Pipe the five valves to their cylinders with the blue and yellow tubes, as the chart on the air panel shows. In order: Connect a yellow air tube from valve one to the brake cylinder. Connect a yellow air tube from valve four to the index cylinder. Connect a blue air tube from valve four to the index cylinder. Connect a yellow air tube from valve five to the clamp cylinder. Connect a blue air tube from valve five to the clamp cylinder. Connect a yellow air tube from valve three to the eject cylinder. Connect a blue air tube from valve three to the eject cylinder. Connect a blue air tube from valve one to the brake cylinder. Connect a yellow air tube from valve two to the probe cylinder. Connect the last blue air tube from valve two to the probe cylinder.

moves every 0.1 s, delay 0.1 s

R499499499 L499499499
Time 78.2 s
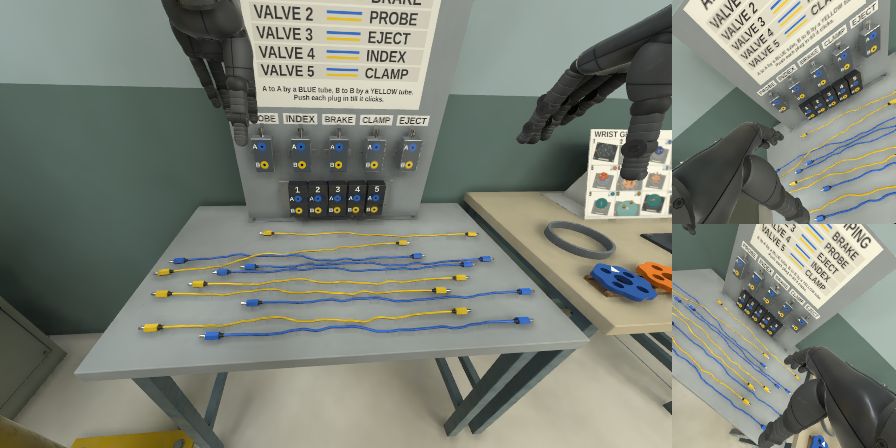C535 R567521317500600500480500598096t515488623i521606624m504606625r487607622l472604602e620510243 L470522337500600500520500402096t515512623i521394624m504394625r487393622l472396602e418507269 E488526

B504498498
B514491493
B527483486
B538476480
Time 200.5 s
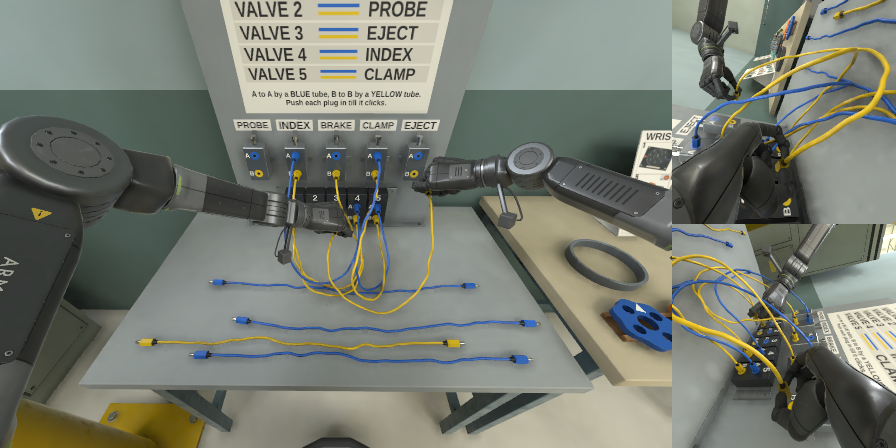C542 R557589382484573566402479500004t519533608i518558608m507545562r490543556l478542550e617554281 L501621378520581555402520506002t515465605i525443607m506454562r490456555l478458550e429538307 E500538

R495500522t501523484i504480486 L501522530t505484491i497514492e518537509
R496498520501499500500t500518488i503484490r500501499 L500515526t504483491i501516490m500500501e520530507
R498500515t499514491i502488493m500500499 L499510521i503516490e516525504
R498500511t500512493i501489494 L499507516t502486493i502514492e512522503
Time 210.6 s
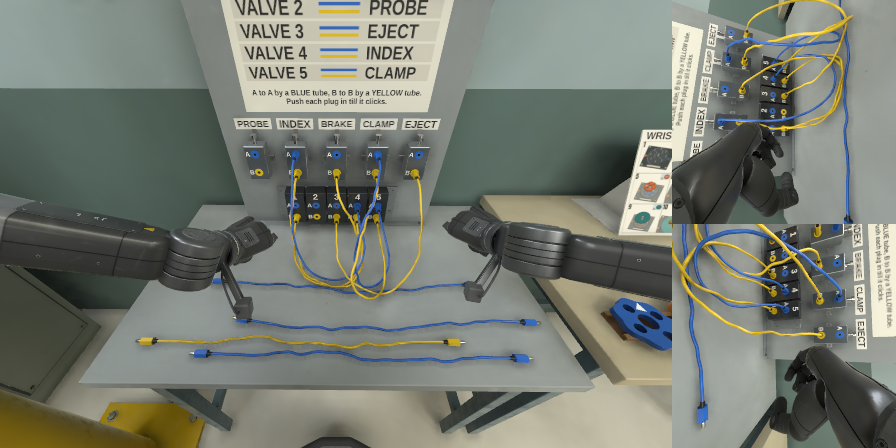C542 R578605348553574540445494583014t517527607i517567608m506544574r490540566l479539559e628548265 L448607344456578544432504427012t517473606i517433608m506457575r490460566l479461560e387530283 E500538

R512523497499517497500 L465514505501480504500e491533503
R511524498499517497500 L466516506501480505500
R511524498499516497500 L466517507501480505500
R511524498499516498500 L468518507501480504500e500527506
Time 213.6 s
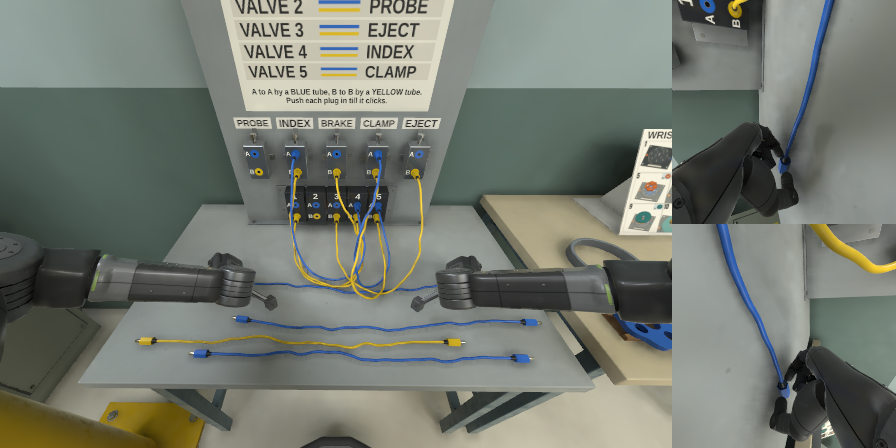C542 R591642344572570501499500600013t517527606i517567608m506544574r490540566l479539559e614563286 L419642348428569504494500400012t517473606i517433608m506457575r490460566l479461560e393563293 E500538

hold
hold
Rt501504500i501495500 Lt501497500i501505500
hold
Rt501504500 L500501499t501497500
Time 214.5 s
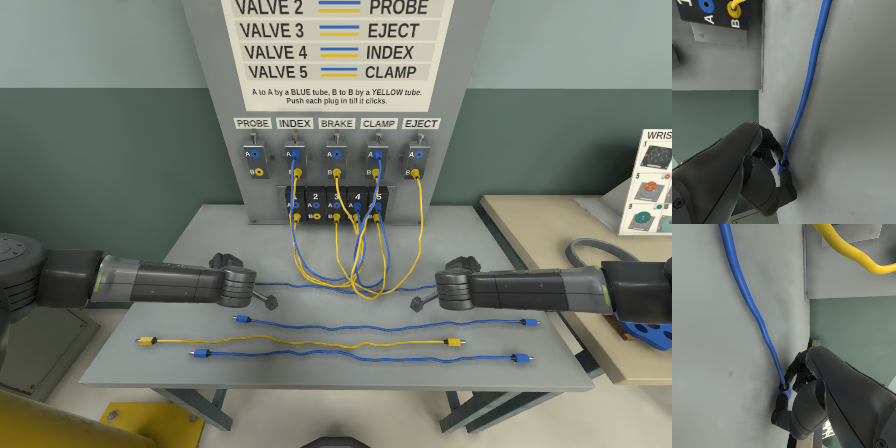C542 R591642345572570501499499600006t517532606i518561608m506544574r490540566l479539559e614563286 L419642349428569505494501400005t517468606i518439608m506457575r490460566l479461560e393563293 E500538

Rt501507496i501493496m500500499r500500498l500500499 Lt502489495i503511494m500500497r500500497l500500498
Rt502515492i503485491m500500497r500500497l500500497 Lt503482489i504518488
Rt503520489i504480488l501500497 Lt503480488i504519487m500500497r500500497l501500497
Rm500500497r500500497 Lt502479488i503520488m500500497r500500497
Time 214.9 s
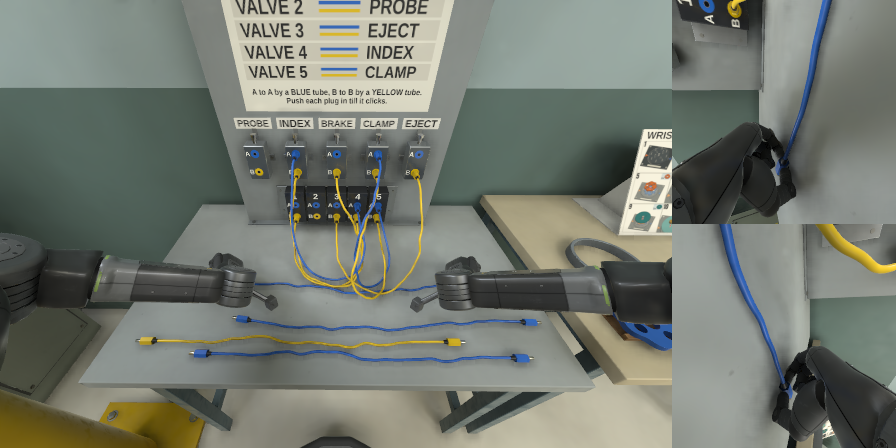C542 R591642345572570501499499600002t517534605i520559606m506544572r490540563l479539557e614563286 L419642348428569505494500400002t518466605i519441606m507457571r490460563l479461557e393563293 E500538

Rt503520489i503480488m500500497r500500497l501501498 Lm500500497r500500497l501500497
Rm500500497l501501498 Lm500500497r500500497
Rm500500497r500500497l500500498 Lm500500497r500500497l500500498
Rm500500497l500500498 Li504520487m500500497r500500497l500500498
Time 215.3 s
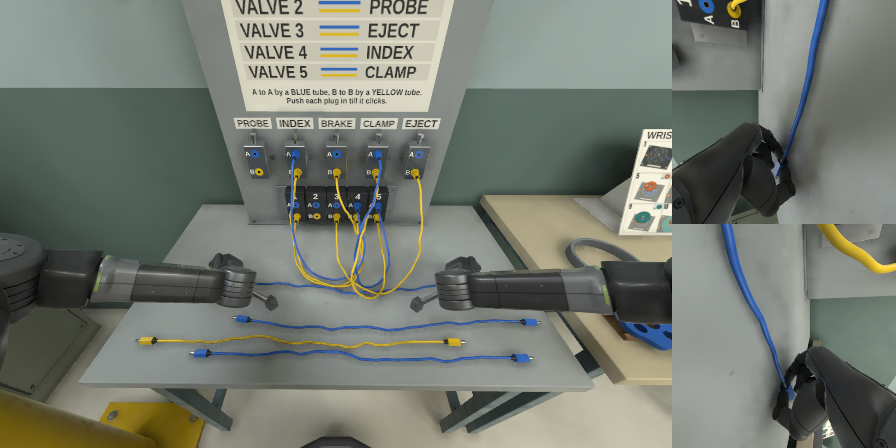C542 R591642344572570501499500600002t518535605i518559607m506544568r490540560l479540554e614563286 L419642348428569505494500400001t518465605i518441607m507457567r491460560l479461554e393563294 E500538

Rm500500497r500500497l500500498 L499500499
R501495499 L499493499m500500497r499499498l500499498
R501487499m500500497r499501498l500501498e502490499 L500484499
R500476499500498500500t502517489i504481488m500501498 L501472499500503499500t502483490i504519488m500499498
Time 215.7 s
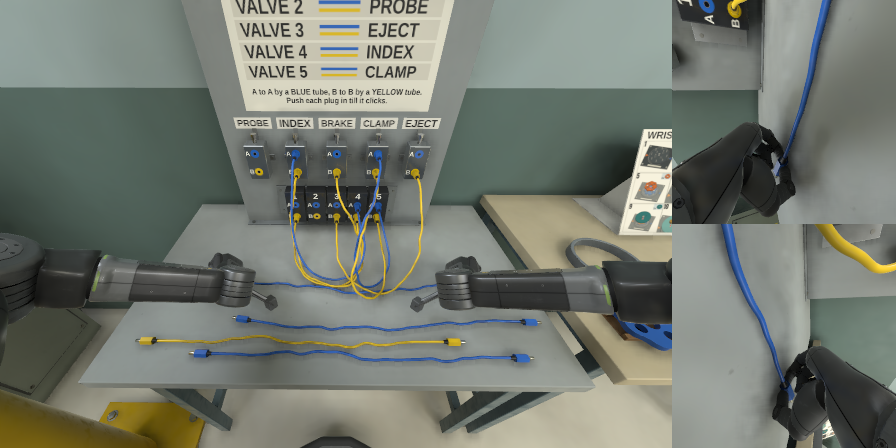C542 R591640344572570501499500600002t519535606i518559607m506544565r490540558l479540552e614562285 L419640348428569504494500400001t518465605i519441607m507457564r490460557l479460552e392562293 E500538

R499469498500495501500t500513492i503485491m500501498r500501498 L502464498500507498500t501487493i502516491m500499498r500499499l500499499e487477489
R499465499500490502500t499509495i502489494m500501498r500501498l500501499 L506460498500513497500t501491495i502511494r500499498l500499498
R499464501501486503500t499507496i501491495 L512459499500517497500t500493496i501510495m500499499r500499499l500499499
R498464504501483503500t500508496r500502499 L516459500500520496500r500498499
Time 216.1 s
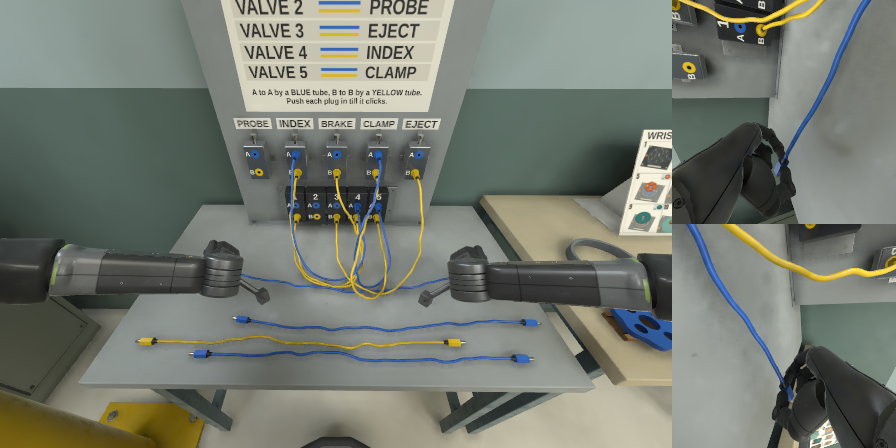C542 R591628345569571509487500599003t518534606i518559607m506545562r490542555l478542551e620555279 L422626348432572515479500402003t518466606i519441607m507455562r490459556l478459551e386553287 E500538

R498464505500482503500t500509495i502490494 L519459501500520496500
R497464505500482503500t501512494i503488493m500500501 L521461500500520496500t501489495i502511494m500500501e487480482
R497464505500482504500t501514493i503486492 L524463498500520496500t501490495
R496465505500482504500t501516491i502484490r499500500e515488471 L528468496500520496500t501492496i502509495e495490490
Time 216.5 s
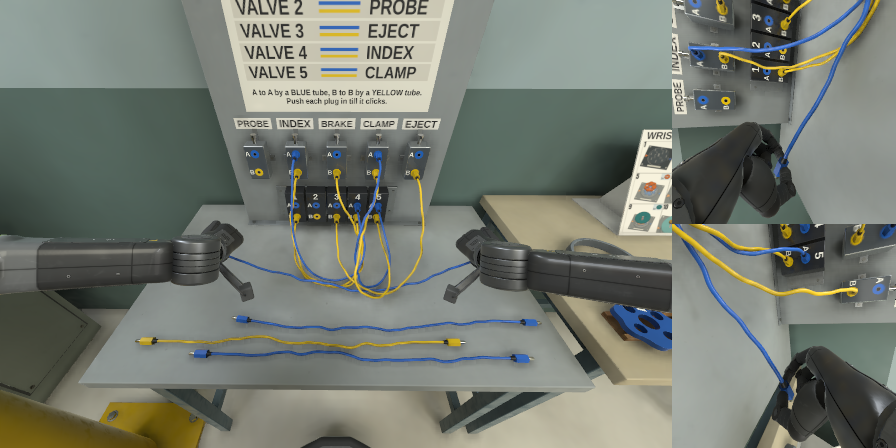C542 R589615348562574525464499593003t518534605i521559607m506545562r490543555l478542550e627550268 L431611349442575532453502412003t518466606i518441607m507455563r490457555l478458551e380546280 E500538

R497465504500482504500t502518490i501482489e513490472 L533473495499520496500t500491495i502510494e496488491
R496465504501482504500t502520488i504481487e511493474 L537479494499520495500t500492496i502509495e500489496
R496464505501482504500e509494476 L539484494500520495500t500491495i502510494e503491500
R494465506500482504500 L542489495500520495500t500491496i502510495
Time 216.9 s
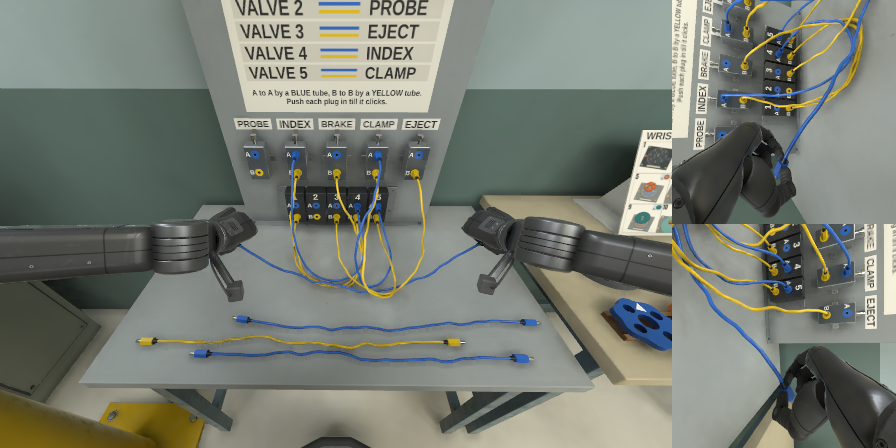C542 R587601350550577540442496582002t518534605i518559607m506545563r490543555l478542550e631547257 L445602348457578545431505427003t518466606i518441607m507455563r490457555l478458551e380542278 E500538

R492466506500482503500 L542492498500519496500t500492496i502509495
R488466506500482503500 L543493500500520496500t500489495i502511494
R485467507500482504500 L542495501500520496500t500490495
R482469507500482504500 L543495502500520495500e513495513
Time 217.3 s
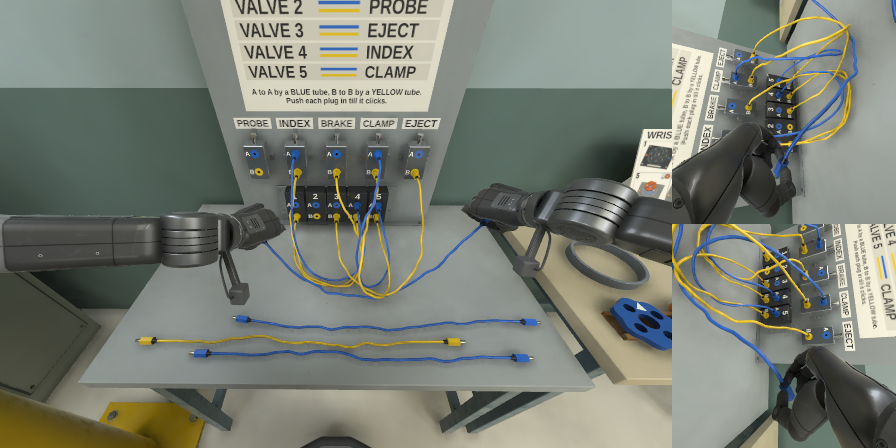C542 R582587354534579551423492563002t518535605i518559607m506545563r490543555l478542550e632544254 L465599348477580555414509451003t518466606i518441607m507455563r490457555l478458551e383541282 E500538

R479473507500482504500 L542495503500520495500t501487493i503513492e515494514
R475475508501482504500 L543495503500521495500t501488494i503513493e518491515
R472478509501482504500 L542496503500520495500t501487493i503513492e518492515
R471481510500482503500 L542497505500520496500t501485492i503515491e522491517
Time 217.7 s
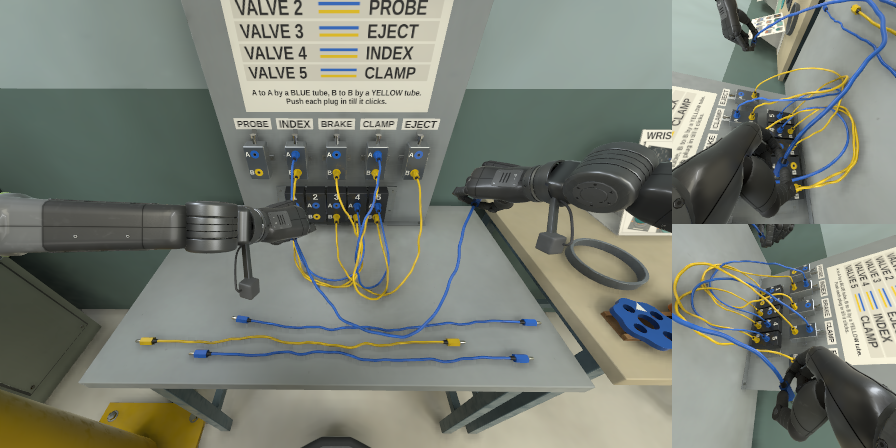C542 R573579357519580557412488546002t518535605i518559607m506545563r490543555l478542550e631541257 L480598349495581559405514472003t518466606i519441607m507455563r490457555l478458551e390537288 E500538

R471483512500481503500 L541499509499520496500t501486492e528488519
R472486516500481503500 L538504516499521495500t500489495i502511494m500500499e537479520
R475490520500482504500 L531510524499519495500t501487493i503513492
R479494526500482504500 L522516535500514496500t501485492i503515491
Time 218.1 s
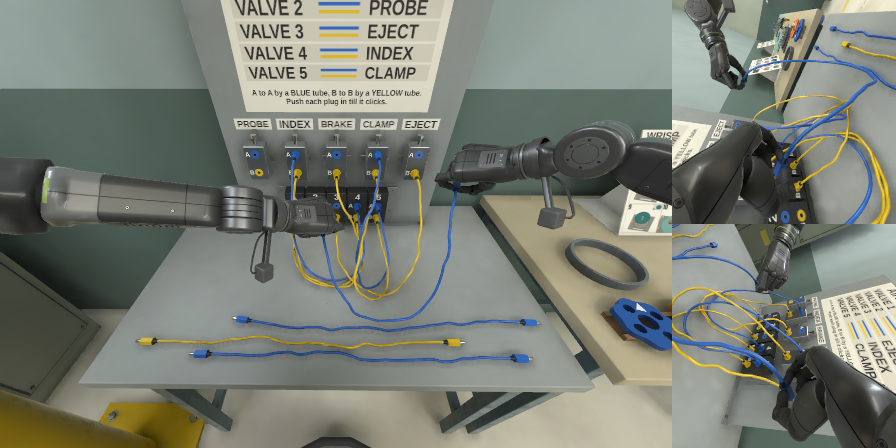C542 R562574364501580560404485523002t518535605i518559607m506545563r490543555l478542550e626539266 L496601355515582556402519498003t518466606i518441607m507455562r490457555l478458551e404530296 E500538

R484497530500482504500 L513518544501508498500t502483490i504517489
R488502532501483503500 L507522547t502481488i504519487m500500501e549505521
R490504533501484503500 L505523546t502483490i504517489e537523521
R492505533501490502500 L502523542t501481489i504519488e527532519
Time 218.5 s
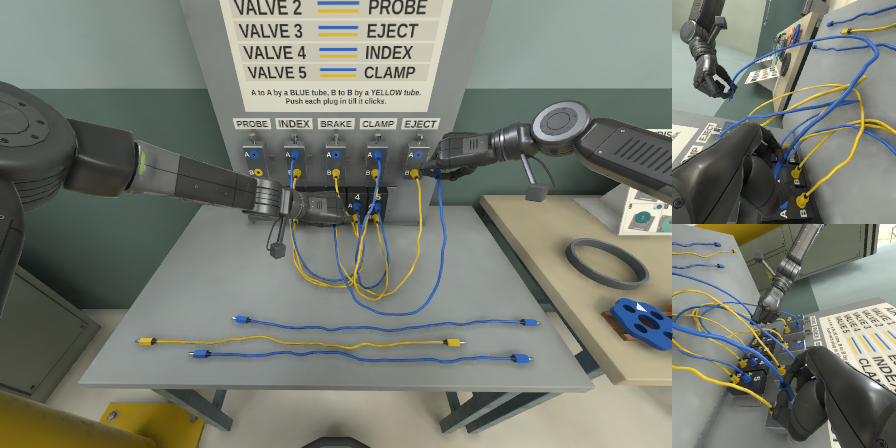C542 R556575377482580558402479499002t518535605i518559607m506545563r490543555l478542550e618545280 L501610375520581555402520506002t518466605i518442607m507455563r490457555l478458551e424528303 E500538

R493504533 L501520539t502478487i504521486e523533516
R496502530 L501516533i505521486e520532512
R498501525t501516491i504484489 L501512528e519528510
R499499520t500511494i503487492m500501499r500501499l500501499 L500509522e515525508
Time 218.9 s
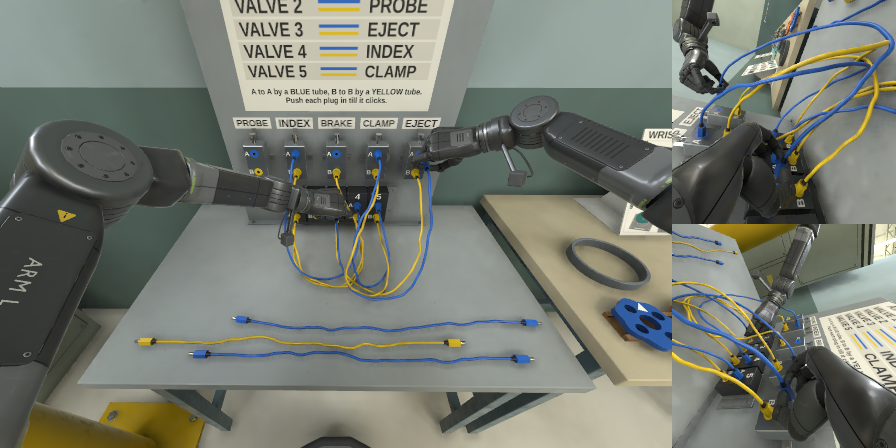C542 R555576388481580557402479497002t518535605i518559607m506545563r490543555l478542550e608547290 L502616386520581555402520506002t518465606i518442608m507455563r490457555l478458551e433539308 E500538

R499499516t499507497i502491495 L499505518e511519504
R499499509m500500499r500501500 L498503510
Rm500499500r500500501l500499501
L498499501
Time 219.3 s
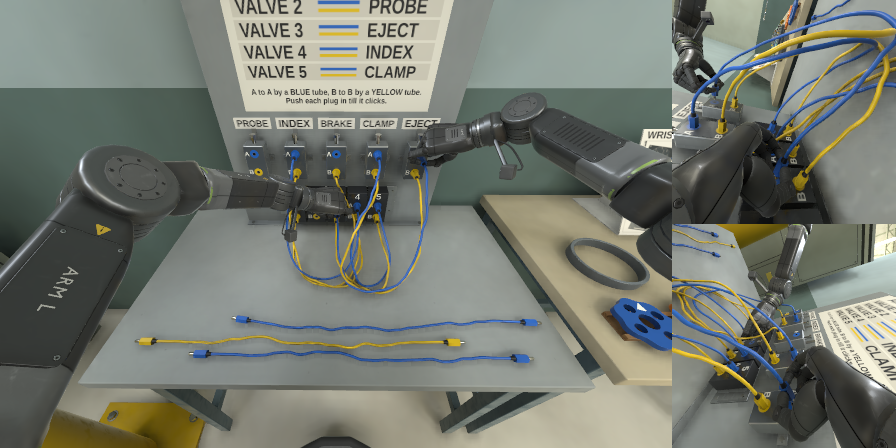C542 R555576393481580558402479497003t517534606i519559607m506545562r490544555l478542550e604548294 L502618391520580556402520506002t518465606i518442608m507455563r490457555l478458551e435544310 E500538

hold
hold
hold
R498500501499501500500 L497499504500503499500
R498500503498503500500 L496500506501506499500
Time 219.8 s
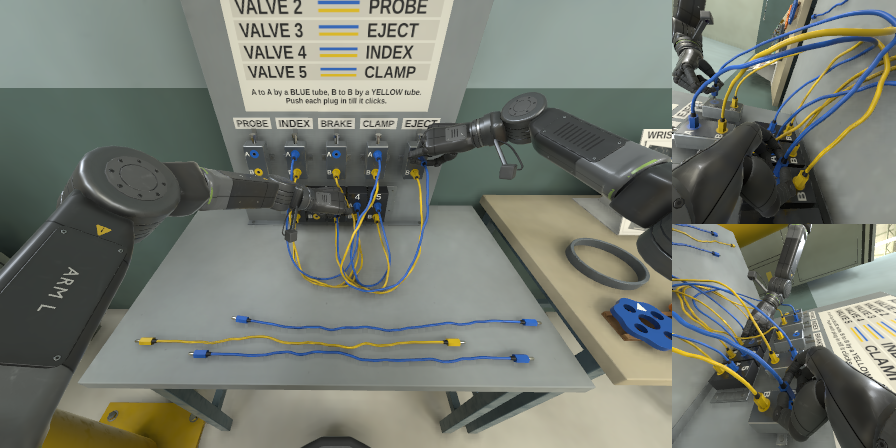C542 R555576393481580558402479498003t517534606i519559607m506545562r490543556l477542551e603548294 L502618392521580557402520507002t518465606i518442608m507455563r490457555l478458551e435545310 E500538

R498500504 L496500507e505513502
R499499503 L497499505499502500500e504509501
R499498502 L498499504e503507500
R499498502 L498498504e505506501
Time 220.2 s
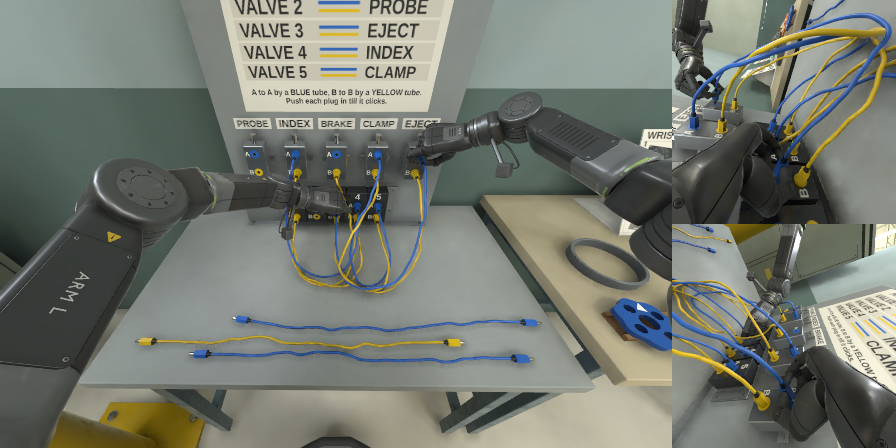C542 R555577394483580557402479500003t517534606i519559607m506545562r490543556l477542551e602547295 L501618394524579557403520512002t518465606i518442608m507455563r490457555l478458551e436549310 E500538

R499498503 L499499502t502480488i504520487e504506501
R499498503 L498498503t502479487e504506501
R499499504t501509496m500500501l501500500 L498498504499501500500t502478486i505521485e505509501
R500499505500499500500 L497498506e507510501
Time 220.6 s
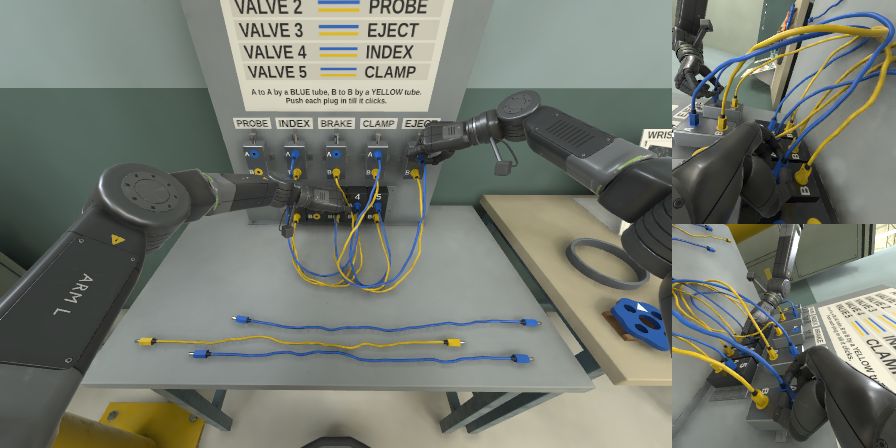C542 R555576396483580557402479500003t517534606i519559607m506545562r490543556l478542551e600547296 L501618395524579557403521512002t518465606i519442608m507455563r490457555l478458551e436551311 E500538

R500499506500498500500t501510495i502490494e487507509 L497497507500502500500e509510502
R500500507501498500500t501512494i502488493e488508509 L496497509e509511502
R500501506t501514492i502486491e492506506 L496497508499502501500
Rt501516491i502484490
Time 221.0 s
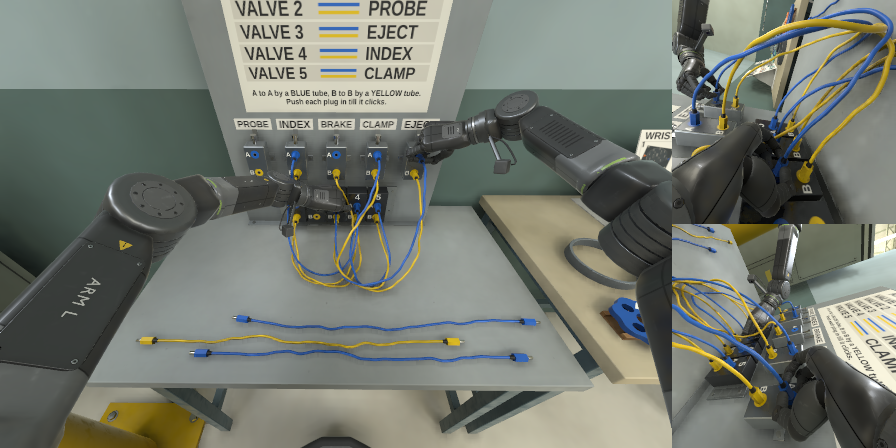C542 R555577398481580557402479497003t518534606i520558607m506545563r490543556l478542551e596550300 L502618397525578558403521514002t519465605i518442608m507455563r490457555l478458551e437555312 E500538

Rt501518490i502483489
Rt502520488i504481487
R501500503
hold
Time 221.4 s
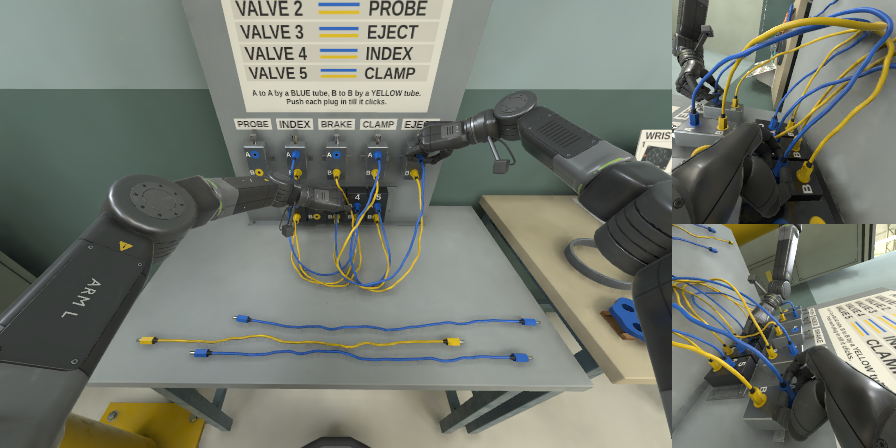C542 R555577398481580557402479497003t518534605i519559607m506545563r490543556l478542551e596550300 L502618397525577558403521514002t519465605i518442608m507455563r490457555l478458551e437555312 E500538

hold
hold
R501499502t500510495i502489494 L496497504t501480488i504520487m500500501r500500501l500500501
R501498501t500499500i500499500 L497497503t500489495i502511494m500501505r500501502l501501503
Ri500501500 L497497502t499500500i500500499m500502508r500502505l501502507
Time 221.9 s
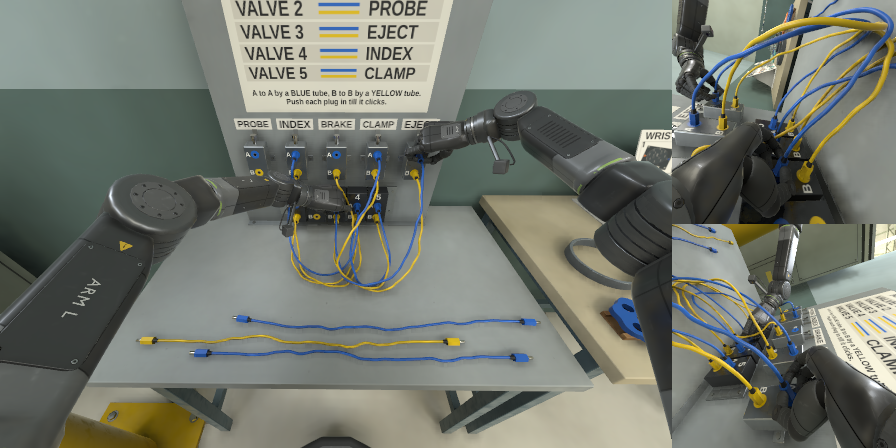C542 R555577398481580557402479497003t519534605i518559607m506545563r490543556l478542551e597550299 L502618397525577558403521514002t519465605i518441608m507455565r490458556l478459552e437554311 E500538

R501498499t500498500i500501500 L497497501t499504501i499496500m500500506r500502506l500502504e501502500
R500499495t500498500i500501500 L497498497i500496500m500499504r500501505e496502500
R499498491 L497498493497502500500t499503501i500497500m500500502r500501504l500500502
R499498487 L498497488m500500502r499500505
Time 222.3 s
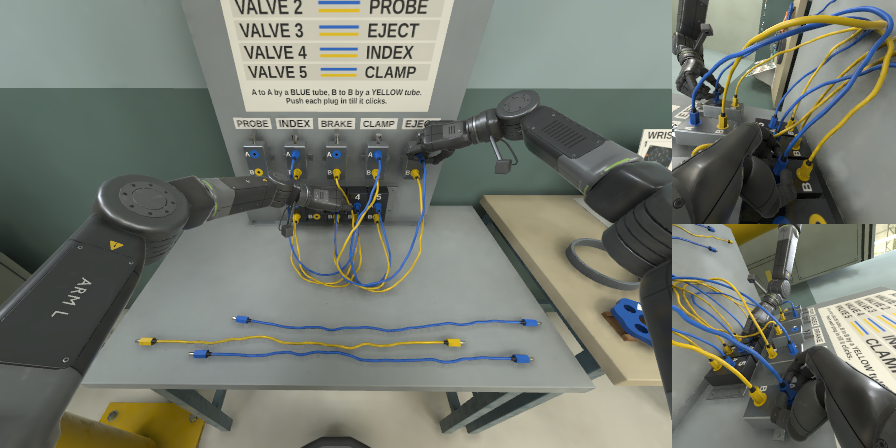C542 R555576396481580557402479498007t519531606i518561608m506545563r490543556l478542551e599550297 L501618395525578558403521514008t518469606i518437608m507456571r490460563l478461557e433554310 E500538

R499498487 L499496488m500501503r499500505
R499499490t500501500 L499497491t500499500i500501500r500500505l501500502
Ri500501500m500499503r500499502l500499501
Rt499500500m500499507r500496504l501498505 L499499498
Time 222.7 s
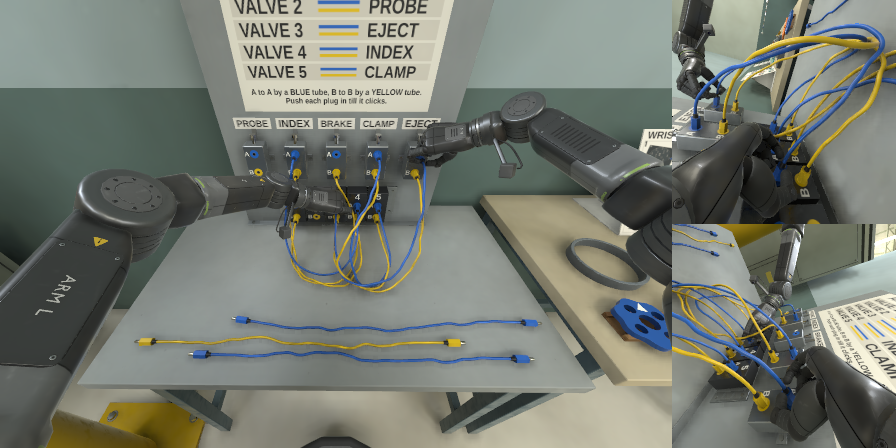C542 R555576393481580557402479498006t519532606i518561607m506545563r490543556l478541551e603550294 L501618393525579556403521515007t518469607i518437608m507457574r490460569l479461559e431552310 E500538

Rm500498507r500499505l500499504
Ri500501500m500500506r500499503l501498504
Rm500500505r500501504l501499504
Rm500500502l501499504 Lr500500499
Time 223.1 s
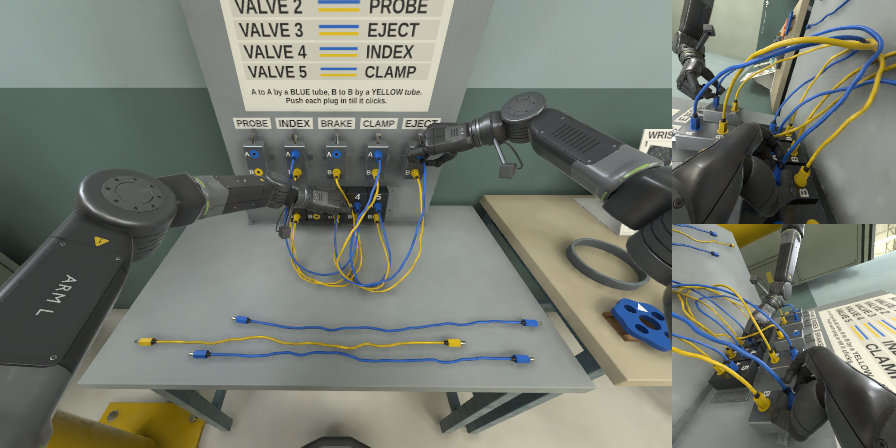C542 R555576393481580557402479497007t518531606i518563608m506543572r490541562l479539557e603550294 L501618393525579556403521515006t518468607i518437608m507457574r490460570l479461560e432552310 E500538

R499497498t500500501m500500502r500501503 L499498497
Rr500500502 Lr500500499
L498498498r500500498
Rr500499501 Lr500500498
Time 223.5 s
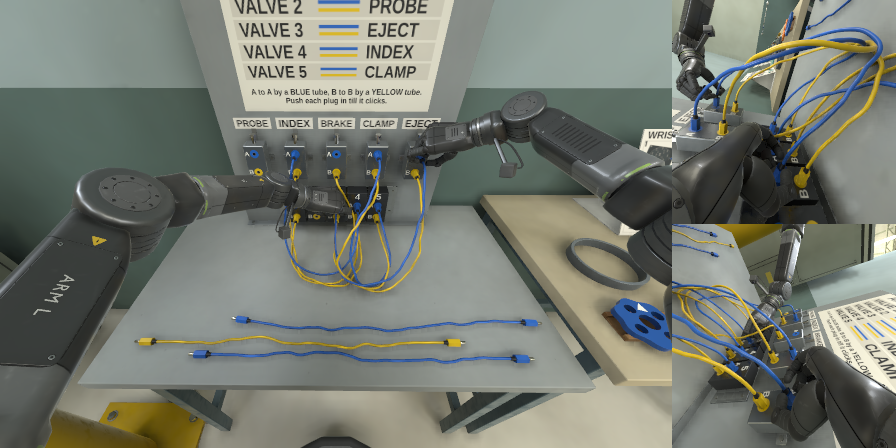C542 R555576393481580557402479497007t518531607i518563608m506543574r490541565l479539559e603550294 L501618392525579556403521515006t518468607i518437608m507457574r490460568l479461560e431552310 E500538

Rr500499501 Lr500500498
Lr500500498
R498499499t499505500i500495500 Lt500495500i500505500
L500499499e500505500
Rt500504500i500495500 Li501505500e500505500
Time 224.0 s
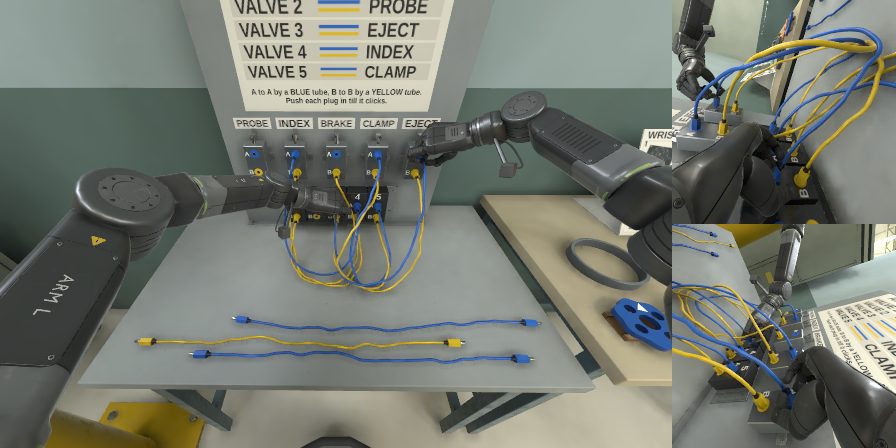C542 R555576393481580557402479497001t517535607i518559608m506543574r490540566l479539559e603550294 L501618392525579556403521515001t518465607i518441608m507457574r490460566l479461560e431552310 E500538

Ri500495500 L500499499t500503500i500501500
R499499500t500498500i500495500 L500498501t501494495i502508495m500500499r500499499l500500499
R499499503t500496500i501495500 L499498504t502484490i503516490m500500497r500500497l500500497
R499499506t500503497i501495497 L498498507t502478486i504520486e506510501
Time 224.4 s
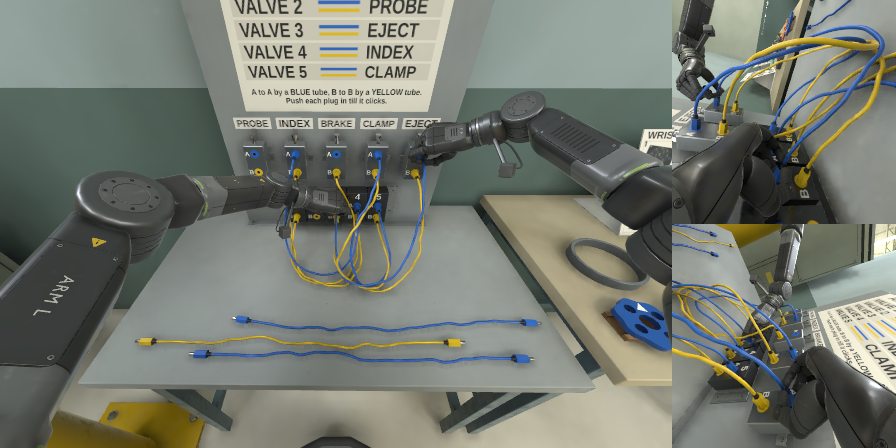C542 R555576393481580557402479497000t518534607i519554608m506543574r490540566l479539559e602550295 L501618393526579556403521515001t518466606i519443607m507457573r490460564l479461558e431553310 E500538

R500500508t501514493i502488492m500500498r500500498l500501498 L497498510t502478486m500500497r500500497l501500497e508511501
R500500510t502522487i504482486m500500497r500500497l501500497 L496498514t502477485m500500497r500500497e510514502
R501502512t502523486i504480485m500500497r500500497l501500497 L495499517m500500497r500500497l501499498
R500502514m500500497r500500497l501501497 L495500518i503517490m500500497r500500497l500500498
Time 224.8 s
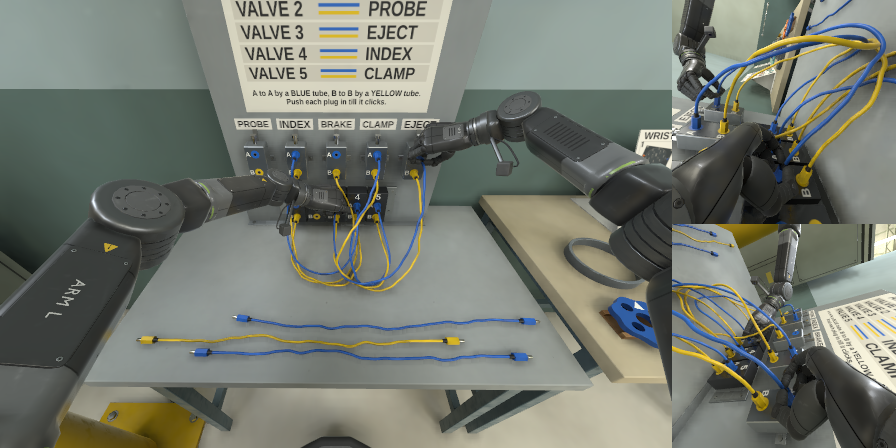C542 R555576396481580557402479497000t520537605i520554607m506543571r490540563l479539557e599550299 L501617396526579555403521516000t522466608i520445604m507457569r490460561l479460555e433557312 E500538

R502501515m500500497r500500497l500500498 L494500519
R502501514m500500497r500500497l500500498 L493500520i502516493m500500497r500499497l500500498
Rm500500497r500500497l500500498
Li502515495m500500497l500499498
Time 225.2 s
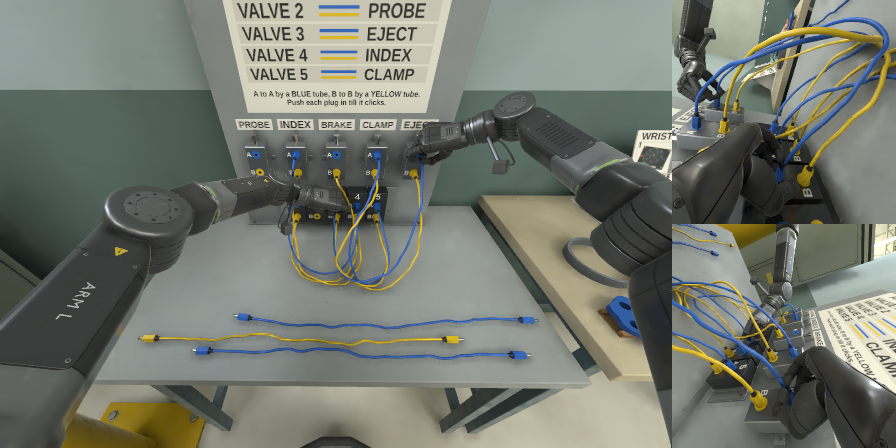C542 R555576399481580557402479496000t520538605i519554607m506543567r490540559l479539554e596551303 L502617398526578556404521516000t524466607i520446601m507457566r490460558l479460553e435559314 E500538

Rm500500497r500501498l500501498
Li502515496m500499498r499499499l500499499
Rt501520488i504480486m500500498r500501499
R502501509t500513493i502487491m500500501r500500501l500500501
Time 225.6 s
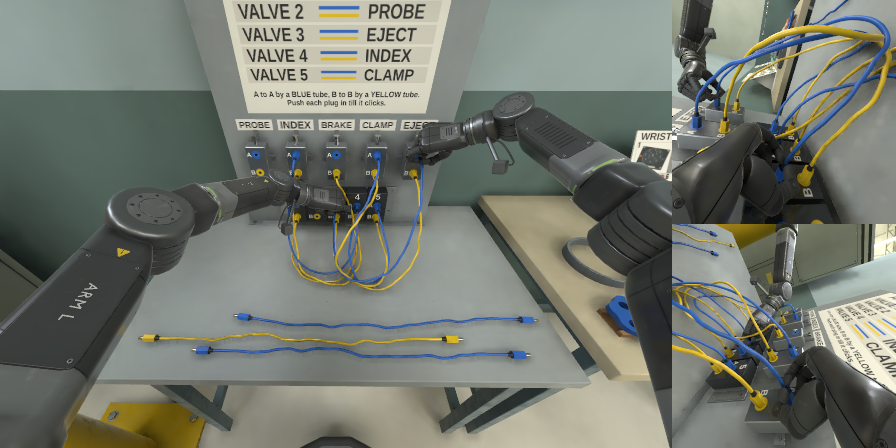C541 R555576399480580557402479496000t520538605i519554607m506543564r490541558l479540552e595551303 L502617398526578557404521516000t524466607i520446601m507456563r490459556l478459551e436559314 E500538

R502501506t499500499i500501498m500500506r500500504l501499505 Lm500499500r500498499l500499499
R502502502t498492502i499511500m500499508r500499504l500499504
R500501499t497489502i497513501m500500507r500499507
R499500498t497489502i497512502m500501504l500500502
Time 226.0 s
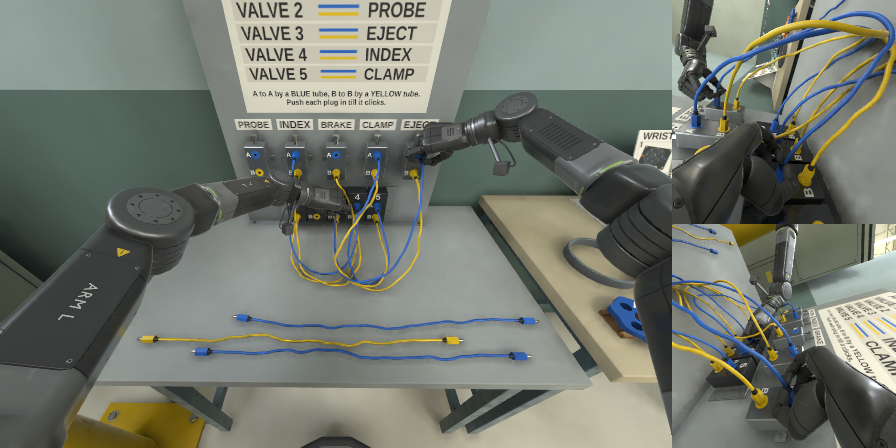C542 R555577397481580557402479498007t518531606i518563607m506543572r491540563l478539556e598551300 L502618398526578557404522515000t524465607i520446601m507455563r490457556l478458551e435559313 E500538

Rt499495501i498506501m500501502r499500503
Rt500499500i500501500l500500502
Ri500498500l500500502
hold
Rt500501500
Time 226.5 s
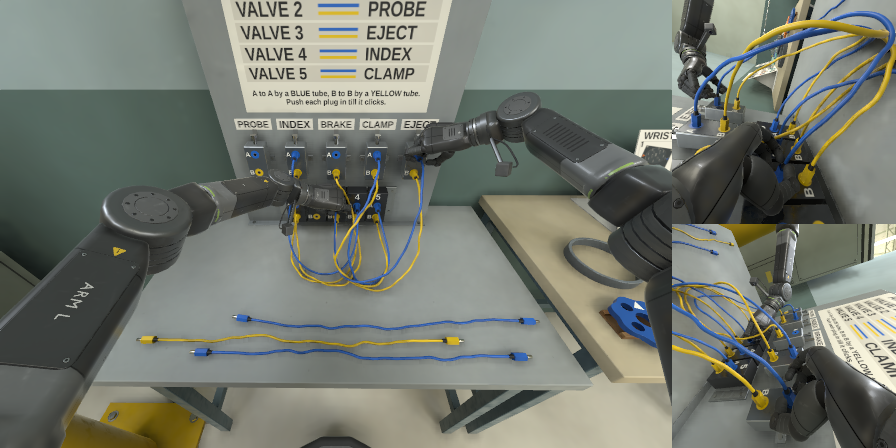C542 R555576396481580557402479497013t517527606i517567608m506544574r490540566l478539559e600551299 L502617397526578557404522515000t524465607i520446601m507455563r490457556l478458550e434559312 E500538

hold
R499503505
R499504507
R498504507
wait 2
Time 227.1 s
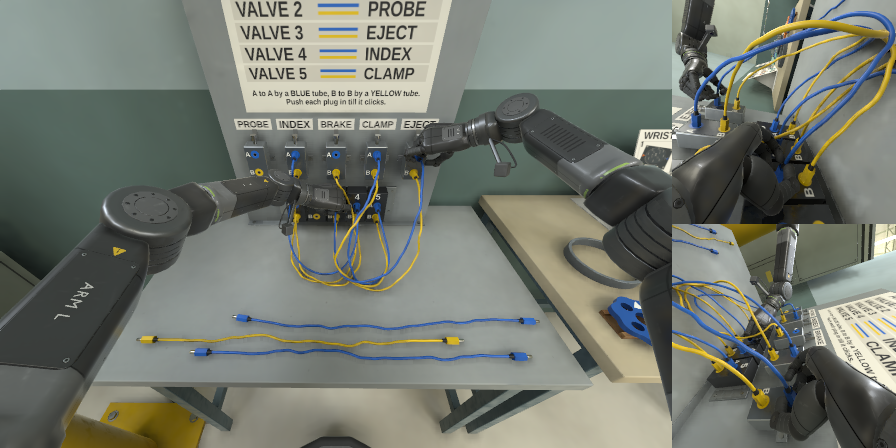C542 R555577397481580557402479497013t517527606i517567608m506544574r490540566l478539559e598551299 L502617397526578557404522515000t524465607i520446601m507455563r490457556l478458550e434559312 E500538

hold
L492500508t496479486i502514497l500500501
L493500503t496487492i501507501m500500502r500500503l501501503
R499501503 L494500501t496498499i499496505m500501507r500504505l501503505
L495500501t495505499i498491505m500503509r500501506l501502507
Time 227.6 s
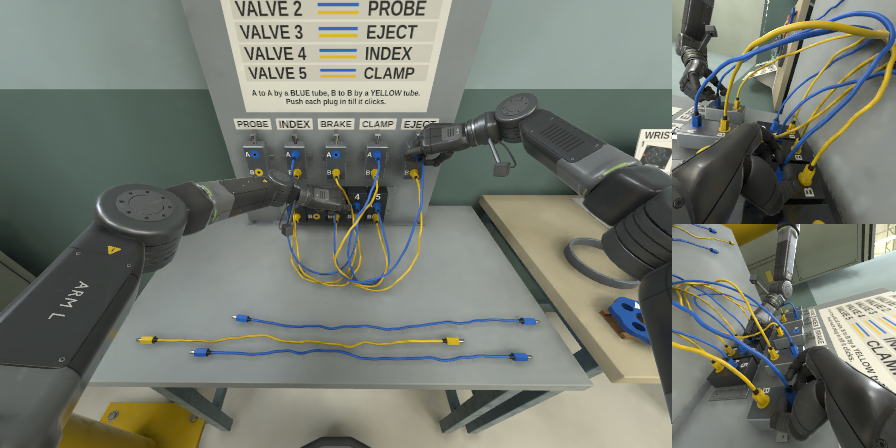C542 R555577397481580557402479497013t517527606i517567608m506544574r490540566l478539559e598551298 L502617396526578557403521514000t524465607i520445603m507456566r490458559l478459553e432557311 E500538

L496498498t494506499i497490505m500501508r500501504l500501503
Rm500500501 L497496496t493507500i497491505r500500504l500500502
L499496496t497503500i498492504r500500504l500500502
Lt499500500i499496502r500500505
